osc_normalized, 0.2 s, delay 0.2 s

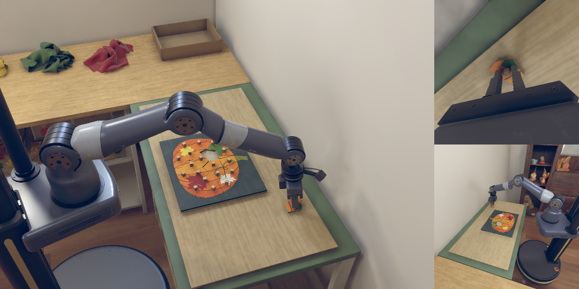R 655 -341 837, 12 -9 -99, -56 -83 0, 23. Base. Camera -31 -985 1915, 38 63 -67, 85 -52 0

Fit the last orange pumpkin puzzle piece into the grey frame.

[0.000, 0.000, 0.000, 0.000, 0.000, 0.000, 1.00, 0.000, 0.000, 0.000]
